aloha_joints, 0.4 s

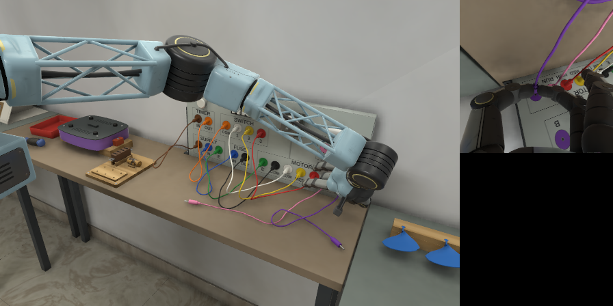R joints 25 93 -66 66 -54 -84 3, 713 -629 61, 68 17 -71, 13 93 35, 5, tips 0 -16 158, 30 95 177, 0 12 161, -30 94 176. Torso joints 643. Camera -171 -590 601, 84 29 -45, 34 -94 2
[0.444, 1.632, -1.158, 1.160, -0.940, -1.464, 0.050, 0.03, 0.000, -0.016, 0.158, 0.030, 0.095, 0.177, 0.000, 0.012, 0.161, -0.030, 0.094, 0.176, 0.643]

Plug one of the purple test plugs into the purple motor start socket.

[0.430, 1.626, -1.159, 1.176, -0.938, -1.449, 0.062, 0.00, 0.000, -0.006, 0.152, 0.030, 0.091, 0.178, 0.000, -0.006, 0.151, -0.030, 0.091, 0.178, 0.643]
